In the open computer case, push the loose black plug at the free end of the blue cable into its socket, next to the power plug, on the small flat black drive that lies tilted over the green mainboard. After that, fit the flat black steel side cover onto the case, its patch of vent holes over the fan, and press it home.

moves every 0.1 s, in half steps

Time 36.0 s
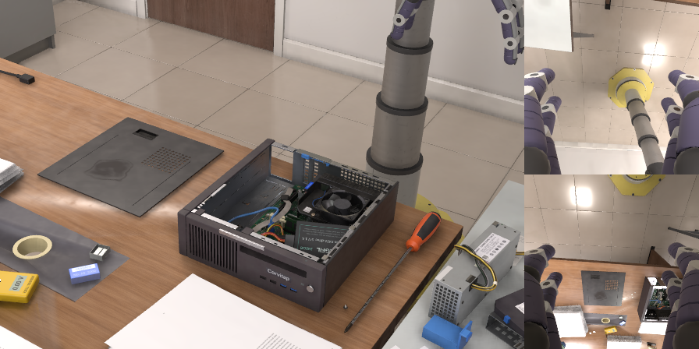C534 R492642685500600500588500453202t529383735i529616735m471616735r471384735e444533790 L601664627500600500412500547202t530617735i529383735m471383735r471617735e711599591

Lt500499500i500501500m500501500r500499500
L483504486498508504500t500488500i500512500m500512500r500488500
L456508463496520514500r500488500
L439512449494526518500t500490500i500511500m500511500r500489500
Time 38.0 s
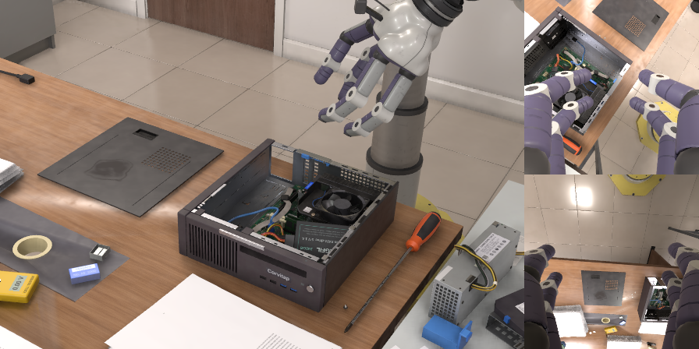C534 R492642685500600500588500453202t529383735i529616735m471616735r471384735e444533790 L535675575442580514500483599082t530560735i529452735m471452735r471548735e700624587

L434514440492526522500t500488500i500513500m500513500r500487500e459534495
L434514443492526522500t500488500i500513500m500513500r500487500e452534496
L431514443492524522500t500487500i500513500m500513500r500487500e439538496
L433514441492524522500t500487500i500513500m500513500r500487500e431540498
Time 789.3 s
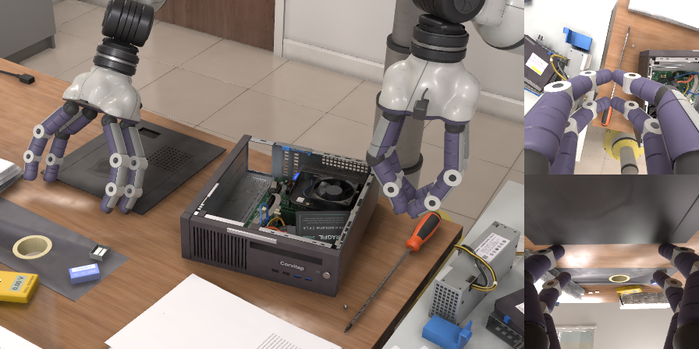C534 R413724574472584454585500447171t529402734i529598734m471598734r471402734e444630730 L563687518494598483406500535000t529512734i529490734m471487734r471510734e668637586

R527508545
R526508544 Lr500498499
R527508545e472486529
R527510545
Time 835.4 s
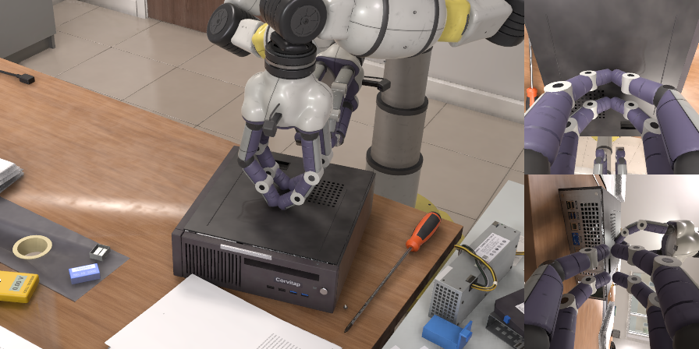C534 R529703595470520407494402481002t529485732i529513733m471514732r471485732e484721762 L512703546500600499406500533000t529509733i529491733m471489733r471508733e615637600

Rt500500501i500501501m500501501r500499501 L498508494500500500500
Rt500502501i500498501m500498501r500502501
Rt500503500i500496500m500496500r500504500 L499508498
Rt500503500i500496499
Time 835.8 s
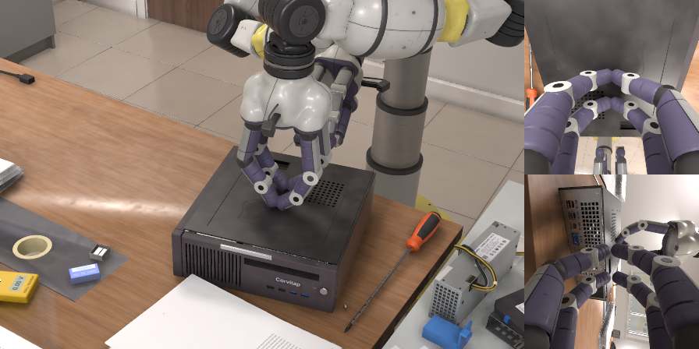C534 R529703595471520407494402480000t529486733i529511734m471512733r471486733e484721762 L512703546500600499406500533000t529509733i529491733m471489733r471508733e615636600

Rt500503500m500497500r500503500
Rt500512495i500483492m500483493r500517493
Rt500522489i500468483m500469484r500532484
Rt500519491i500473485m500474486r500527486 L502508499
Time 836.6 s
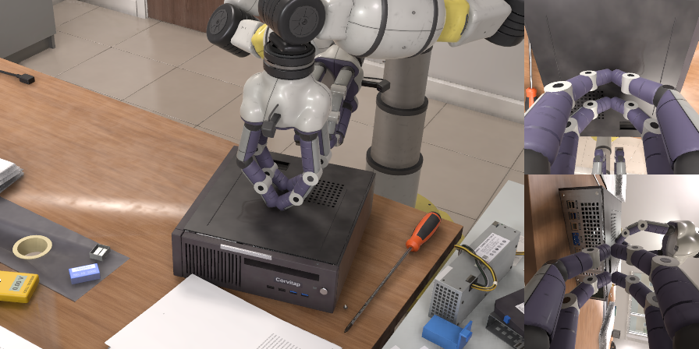C534 R529703594471521407494402480000t529488733i529510733m471510733r471488733e484721762 L511703545499600499405500532000t529509733i529491733m471490733r471508733e615636600

Rt500498500r500498500 L502516493
Ri500501500 L501516492
Rt500509496i500488494m500488494r500512494
Rt500521491i500472485m500472486r500528486
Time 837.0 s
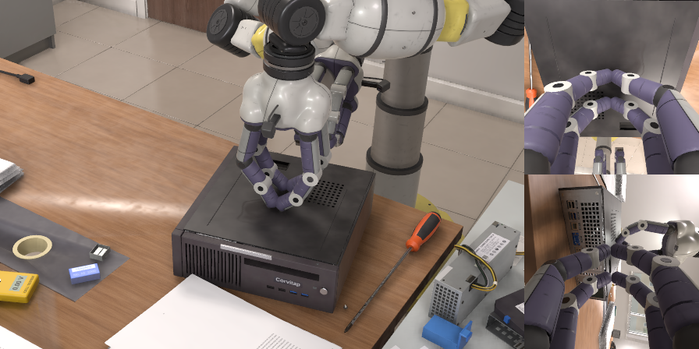C534 R529703595470521407494402480000t529488732i529509733m471510732r471489732e484721762 L511703545499600500405500532000t529509733i529491733m471489733r471508733e615636601

Rt500526487i500464479m500464480r500536480
Rt500518491i500472485m500473486r500527486
R509504495502500499500t500514492i500476487m500478488r500523488 L502516496
R533506483506500498500t500504496i500489493m500490494r500510494 L503516497
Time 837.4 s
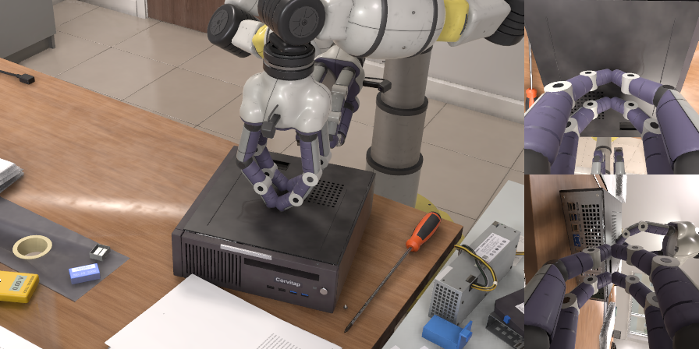C534 R531703594471522407494402479000t529489732i529509732m471509731r471490731e485721761 L511703545499600499405500532000t529509733i529491733m471489733r471508733e615636600

R555508472509502498500t500491501i500508501m500508501r500493501 L506516501
R562508469510504497500t500485502i500517503m500516503r500485503e557490447 L505516503
R561510470510502497500t500487503i500517504m500516504r500485504e553486448 L505516503
R561508470510500497500t500494501i500509502m500509502r500492502e556486451 L505516506
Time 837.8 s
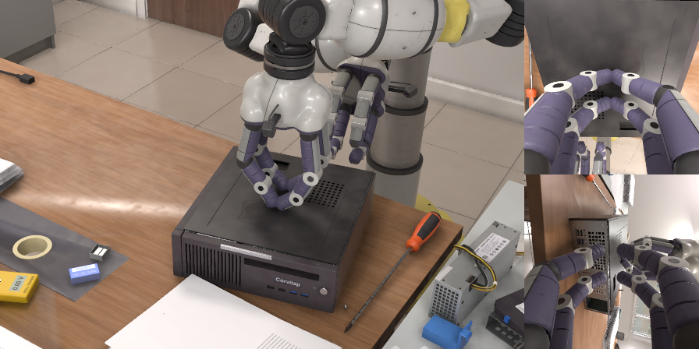C534 R543705587470528409491404473024t529475734i529524735m471524734r471476734e496719751 L511703545499600499405500532000t529509733i529491733m471489733r471508733e615636600

R562510472512500495500t500500501i500501501m500501501r500499501e558488454 L506516508
R561508473512502495500t500502500r500502500e557486455
R557508471510502497500t500503500i500498500m500498500e553484458 L505516506
R547508472507500499500t500502500m500498499r500502500e544484466
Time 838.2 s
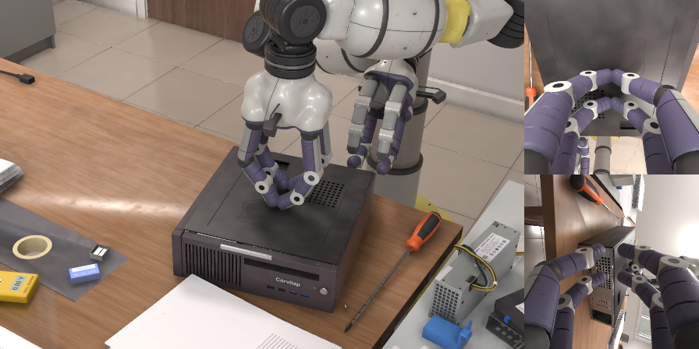C534 R556708581469536412489407466020t529477734i529523735m471523735r471477734e509716742 L512703546499600499405500532000t529509733i529491733m471489733r471508733e616637600

R539506472504498499500t500502501i500498500m500498500e535486473
R528506474m500498500r500502500e525488479
R521506475t500501500e517488483
R509504477t500501500i500499500
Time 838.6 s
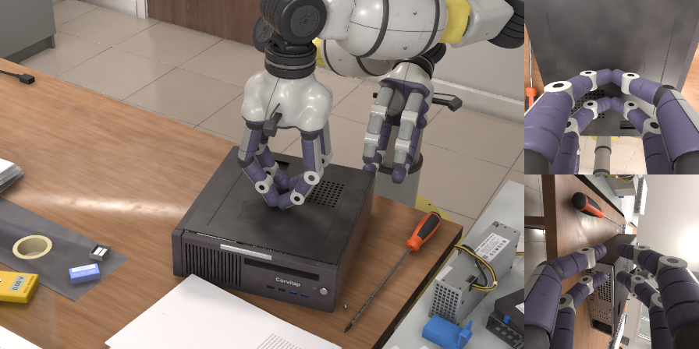C534 R562709576469537412489407465017t529479734i529522735m471521734r471479734e516713736 L512703546499600499405500532000t529509733i529491733m471490733r471508733e616637600

R503502479m500499500
R496502483i500499499r500501500
R494502487t500501500i500498499m500499500
R496500493m500499500
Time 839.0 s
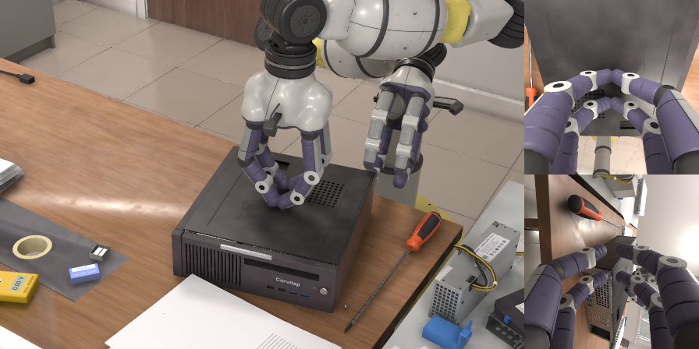C534 R562709572469537412489407465015t529480735i529520734m471520734r471480734e517711734 L512703546499600499405500532000t529509733i529491733m471489733r471508733e616637600

hold
R499500496500500500500
hold
Rr500501501
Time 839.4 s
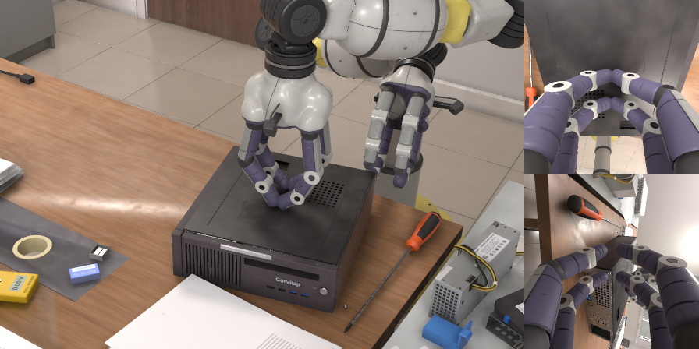C534 R562709572469537413488407464014t529480735i529520734m471520734r471479734e517711734 L512703546499600499405500532000t529509733i529491733m471490733r471508733e616637600

L503516503
Rr500502501 L502512499
R497502497 L502508499
L502502499
L502496499
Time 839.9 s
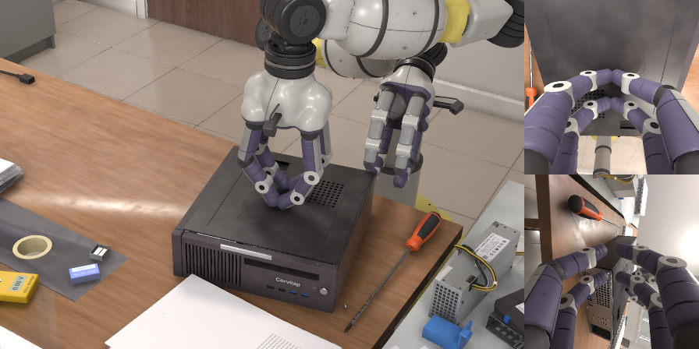C534 R562709572469538413488407464014t529480735i529520734m471520734r471480735e517711734 L512703546500600500405500532000t529509733i529491733m471489733r471508733e616636600

Rr500501500
R499500496 Li500541476
hold
hold
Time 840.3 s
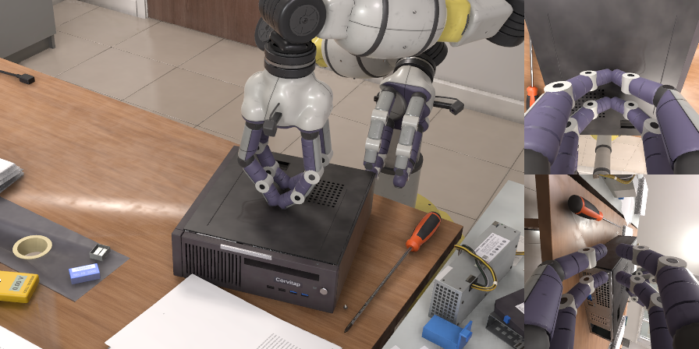C534 R562709572469538413488407464014t529480735i529520734m471520734r471480735e517711734 L512703546500600500405500532000t529509733i529491733m471489733r471508733e616636600

L481492505496500501500
L463486512490500503500
L446484516485500504500t500473485i500540476r500460476
Rr500501499 L439490517484500506500t500479488i500533481m500534482r500467481
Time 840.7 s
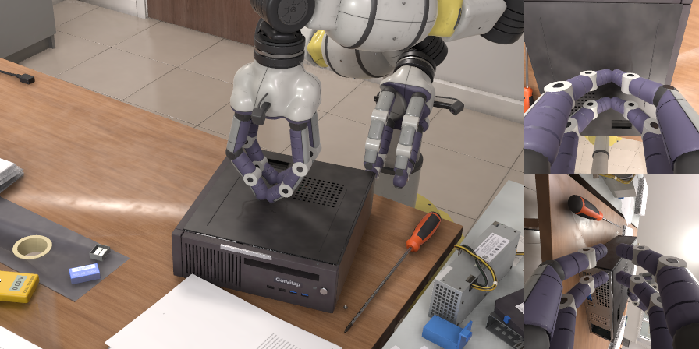C534 R562709572469538413488407464014t529480735i529520734m471520734r471480735e518711734 L505700548498600494405500532000t529509733i529491733m471489733r471508733e613635601

L435494515485500504500t500485492i500525487m500526487r500474487
R497500497 L435496515485500504500t500490494i500517491m500518491r500483491
Rr500501500 L432496515487500506500t500496498i500508496m500509496r500491496
Rr500501500 L432498515487500506500t500502499i500500499m500500499r500500499
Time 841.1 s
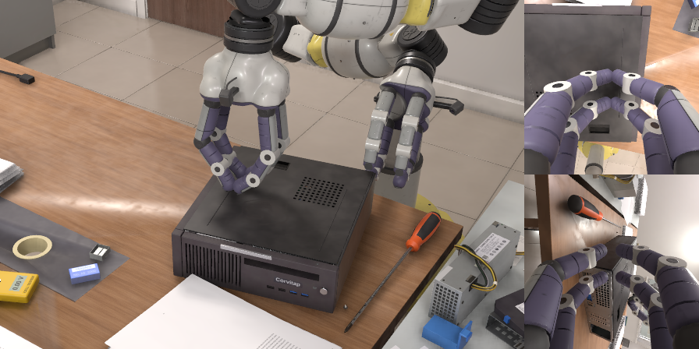C534 R562709572469537413488407464014t529480735i529520734m471520734r471480734e517711734 L491699551495599484405501532000t529511733i529491733m471489733r471509733e603632607

L431500514487500506500t500502500i500499500m500499499r500500499
L433502514487500506500t500502500i500499500r500500499e457502533
L443506513488500505500m500501500
L459512511491502505500t500503501i500498502m500497502r500503502
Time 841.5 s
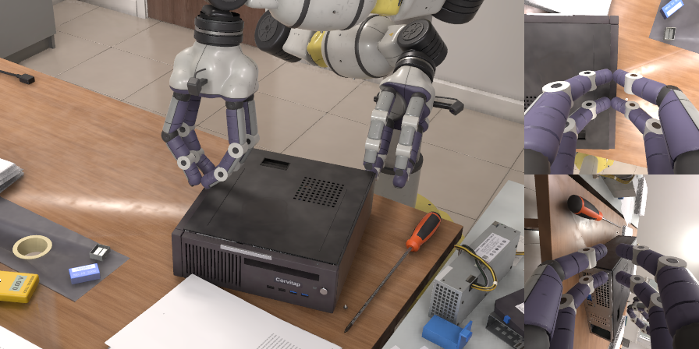C534 R562709572469537413488407465014t529480735i529520734m471520734r471480734e517711734 L477699553493597476405501531000t529514733i529489733m471487733r471510733e592631615

L478508505t500502501
L494504499497500503500t500501501i500500501m500500501r500501501
L499502498t500499501m500502500
Lt500498500i500502500m500503500r500499500
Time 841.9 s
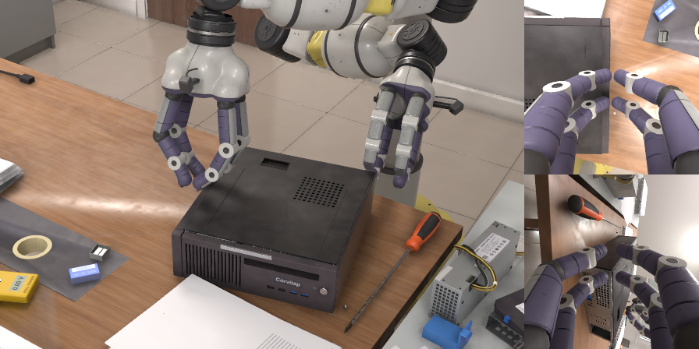C534 R562709572469537412488407464014t529480735i529520734m471520734r471480734e517711734 L474700554491596474405500532002t529515734i529488735m471486735r471512735e591631616

Lt500497500i500502500m500504500r500498500
Rr500502501 Lt500496500m500499500
L498500501r500498500
L496502501t500494497i500511495m500511495r500490495
